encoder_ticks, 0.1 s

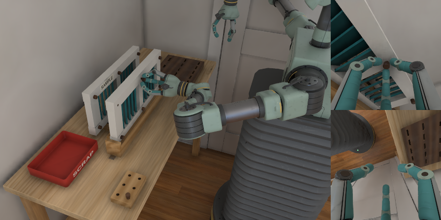R joints 121 55 -96 117 -108 123 -110, 394 -271 268, 0 0 -100, 64 -77 0, 62, tips 0 -39 147, 33 19 146, -34 20 147. L joints 80 35 -105 120 16 -108 -43, 628 135 193, 100 1 1, -1 0 100, 22, tips 0 19 146, 16 -9 146, -17 -9 146. Torso joints 342. Base. Camera 181 1078 847, 28 -74 -61, -93 -37 2
3429,2677,955,3378,820,3452,801,62,0,-39,147,33,19,146,-34,20,147,2956,2443,857,3409,2224,824,1564,22,0,19,146,16,-9,146,-17,-9,146,342,0,0,2048

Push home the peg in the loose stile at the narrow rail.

3429,2677,955,3378,820,3452,801,62,0,-39,147,33,20,146,-34,20,147,2954,2444,858,3413,2225,819,1564,25,0,20,147,18,-10,147,-18,-10,146,342,0,0,2048
